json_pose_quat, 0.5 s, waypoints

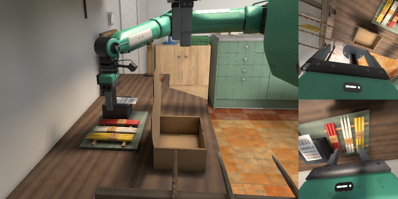R 733 -83 137, 0 0 -100, 16 99 0, 61. L 534 235 405, 0 0 -100, 0 -100 0, 110. Base. Camera 630 802 464, -4 -94 -34, -100 5 -2
{"right": {"position": [0.733, -0.083, 0.137], "rotation": [0.002, -0.079, -0.997, 0.000], "gripper": 0.061}, "left": {"position": [0.534, 0.235, 0.405], "rotation": [0.000, 1.000, 0.000, -0.001], "gripper": 0.110}, "base": [0.000, 0.000, 0.000]}

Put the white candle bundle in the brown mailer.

{"right": {"position": [0.733, -0.084, 0.113], "rotation": [0.001, -0.080, -0.997, 0.000], "gripper": 0.055}, "left": {"position": [0.535, 0.235, 0.404]}}
